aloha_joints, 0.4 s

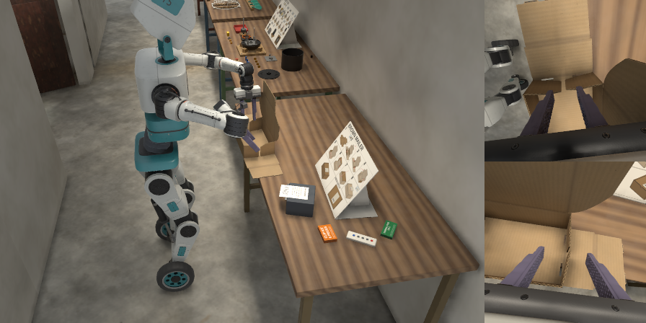R joints 89 39 -112 134 -143 80 -77, 429 -130 899, 58 3 -82, 5 -100 0, 84. L joints 66 32 -69 103 -106 94 -21, 447 94 904, 3 -13 -99, 100 6 2, 45. Torso joints 384. Base. Camera 86 -1776 2039, 14 79 -60, 98 -18 -1
[1.156, 0.561, -1.209, 1.802, -1.855, 1.636, -0.362, 0.35, 1.550, 0.687, -1.959, 2.343, -2.488, 1.397, -1.347, 0.65, 0.384, 0.000, 0.000, 0.000]

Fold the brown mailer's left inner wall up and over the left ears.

[1.130, 0.559, -1.232, 1.773, -1.875, 1.613, -0.383, 0.38, 1.471, 0.640, -2.017, 2.152, -2.579, 1.262, -1.370, 0.34, 0.386, 0.000, 0.000, 0.000]
